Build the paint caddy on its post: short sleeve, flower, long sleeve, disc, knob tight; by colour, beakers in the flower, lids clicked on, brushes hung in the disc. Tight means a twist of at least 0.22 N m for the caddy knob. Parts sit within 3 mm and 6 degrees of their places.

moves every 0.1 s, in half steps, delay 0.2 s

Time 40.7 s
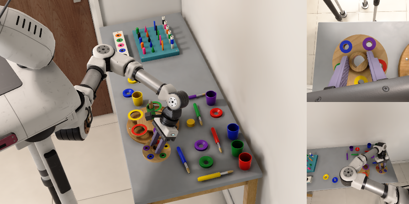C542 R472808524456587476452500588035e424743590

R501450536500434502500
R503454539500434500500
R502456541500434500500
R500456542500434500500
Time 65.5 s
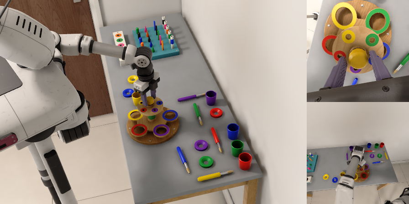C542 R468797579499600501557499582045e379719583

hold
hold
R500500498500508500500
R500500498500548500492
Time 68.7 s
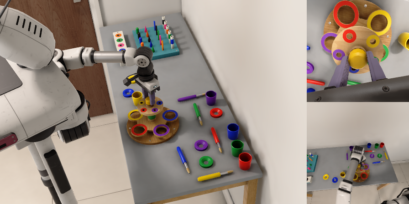C542 R468797580499600501448499585034e378743587

hold
hold
hold
R498500498502502500511
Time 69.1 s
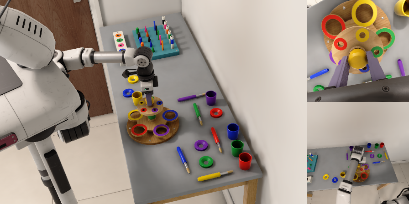C542 R468797580499600501498499600034e378744587

hold
hold
hold
hold
hold
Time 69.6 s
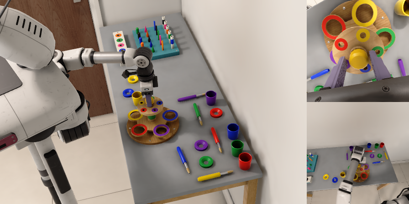C542 R468797579499600501498499600045e378744587

R500500502500476500500
R500500500500432500500e506502501
R500500500500398500500
R500500498500384500500
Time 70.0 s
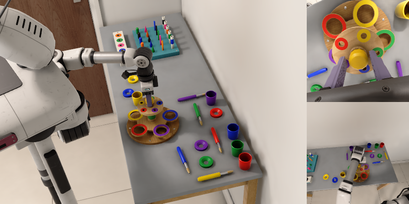C542 R468797579499600502487498599045e378744587

R500500500500382500500
R500500500500384498500
R500500500500384498500
R500500498500382500500
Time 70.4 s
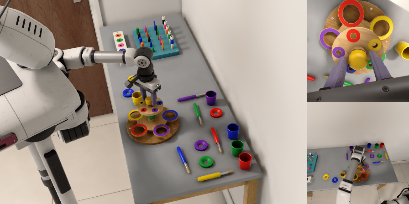C542 R468797579498600501419498559045e378743587

R502500498500382500500
R502500500500384498500
R500500500500384498500
R500500500500384498500
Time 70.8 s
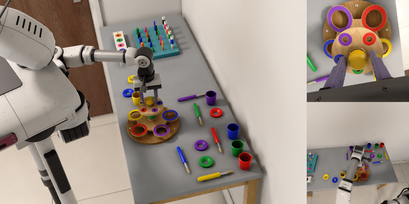C542 R468797579498600501402498481045e378740587

R500500500500382500500e498494500
R502500500500382500500
R502500500500384498500
R502500500500384498500
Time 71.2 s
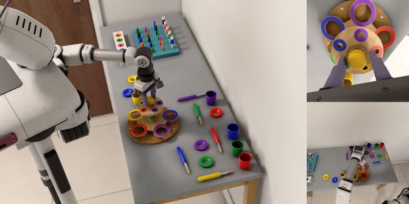C542 R468797579498600500448500415045e378737587

R500498500500384498500
R500500500500382500500
R498500500500382500500
R500500500500384500500
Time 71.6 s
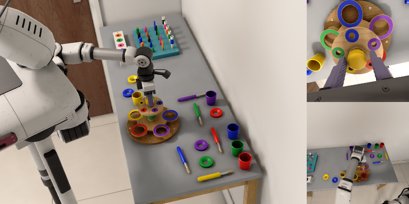C542 R468797579500600501527501404045e378734586

R500500502500384498500
R500500502500384498500
R500500502500382500500
R500500500500382500500
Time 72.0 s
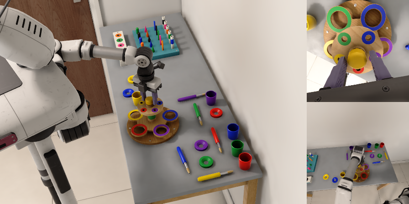C542 R468797579500600501589500455045e378730586

R500500500500384500500
R498500500500384500500e503478494
R498500500500384500500
R498500500500382500500
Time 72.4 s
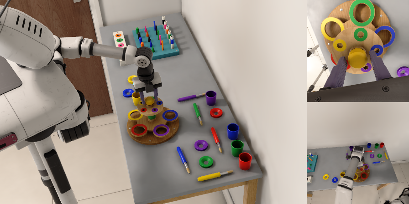C542 R468797580499600501594500535045e379725584

R500498500500408498483
R500500500500452500500e500494498
R500500500500486500500
hold
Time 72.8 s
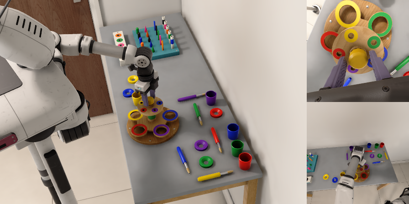C542 R468797579500600501548499588045e379720583

hold
hold
R500500498500526500500
R500500498500570500492
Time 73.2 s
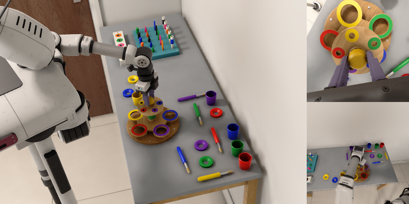C542 R468797580499600501546499589034e379720583

R500500498500604500500
R500500498500616500500
R500500498500618502500
R500500498500618502500e499530508
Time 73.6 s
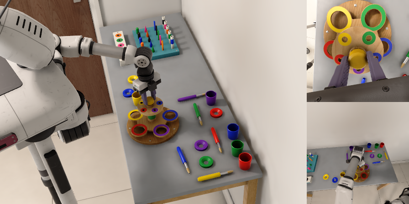C542 R468797580500600501577499563034e379723584

R500500498500618500500
R501500496500618502500
R501500496500620502500
R501500496500620502500
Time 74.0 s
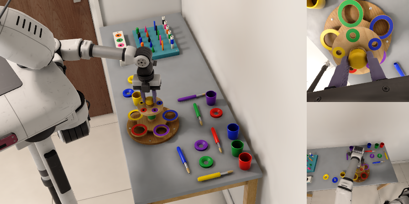C542 R468797580500600501597500476034e378728585

R501500496500618502500
R501500496500618502500
R501500496500620502500
R501500496500620502500e505520505
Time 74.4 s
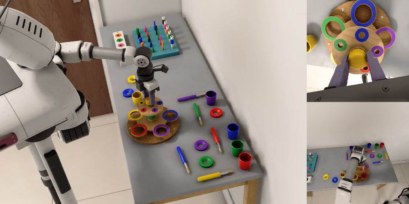C542 R468798580500600500549500413034e377732586

R499500496500618502500
R499500496502618502500
R499500496502620502500
R499500496500620502500
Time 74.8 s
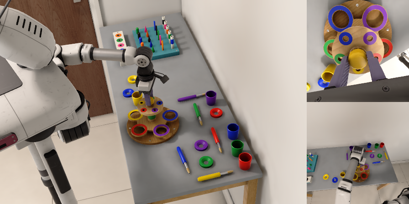C542 R468798580500600500478500402034e377736586

R499500496500618502500
R499500496500618502500e504518503
R499500496500620502500
R499500496500620502500
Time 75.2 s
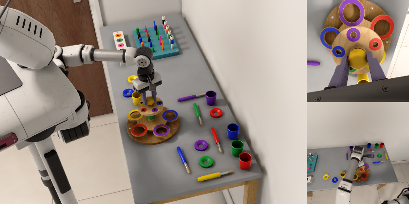C542 R468798580499600501409499459034e378738587

R498500498500618502500
R498500498500618502500
R498500498500620502500
R498500498500620502500
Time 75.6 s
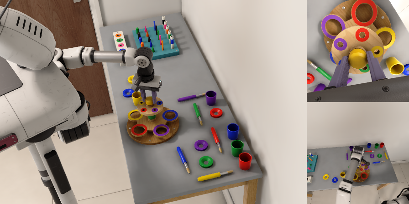C542 R468798580499600501408499539034e378742587

R498500498500618502500
R498500498502618502500
R498500498502594502500
R498500498502550502500
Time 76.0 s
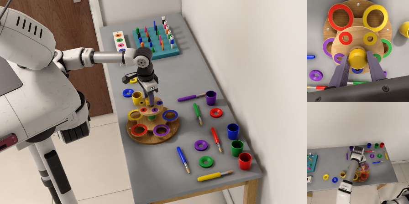C542 R468798580500600501467499594034e377744587

R498500498502516502500
hold
hold
R498500498502502502511
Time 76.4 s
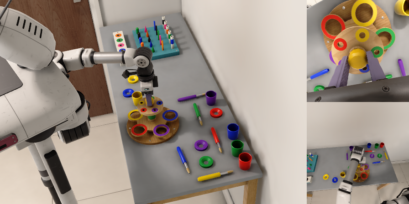C542 R468798580500600501498499600034e377745587

hold
hold
hold
hold
hold
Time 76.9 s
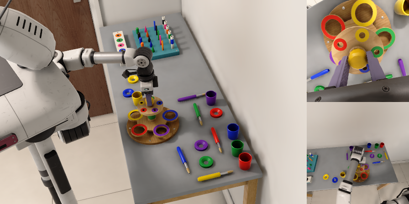C542 R468798580500600501499499600034e377745587

R500500502500476500500
R500500500500432500500e502498500
R500500500500398500500
R500500500500386500500
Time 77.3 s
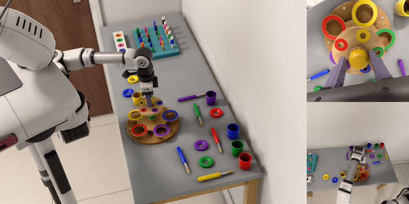C542 R468798579499600501494499600045e378744587

R500500500500386498500
R500500498500386498500e498498500
R500500498500386500500
R500500498500386500500
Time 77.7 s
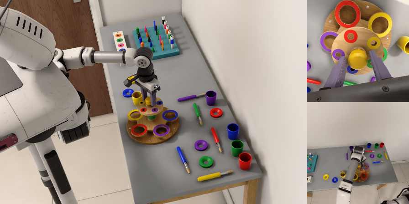C542 R468798579499600501427498568045e378742587

R500500500500386500500
R500500500500384500500
R500500500500384500500
R502500500502386498500
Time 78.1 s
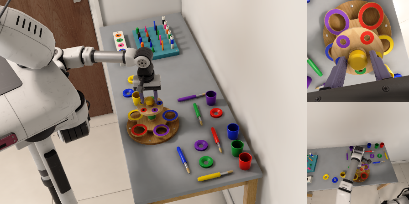C542 R468798579498600501400498505045e378741587

R502500500502386498500
R500500500500386498500
R500500500500386500500e498492500
R500500500500386500500
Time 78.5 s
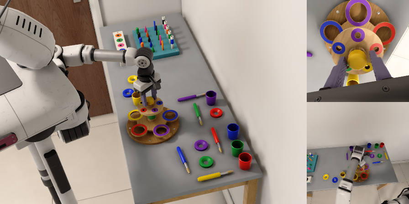C542 R468798579499600501435500424045e378738587

R502500500500384500500
R500500500500384498500
R500500500500410498483
R500500500500454500500
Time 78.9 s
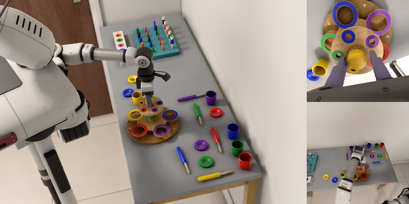C542 R468798579498600500511501401045e378735587

R500500500500486500500
hold
hold
hold
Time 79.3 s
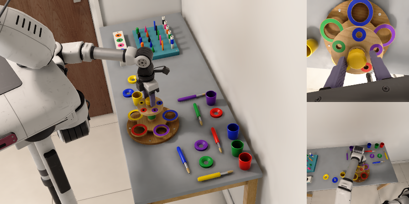C542 R468798579499600500550501413041e378733586

R503498496500528500500
R503498496500574500492
R503498496500612500500
R501498496500626502500
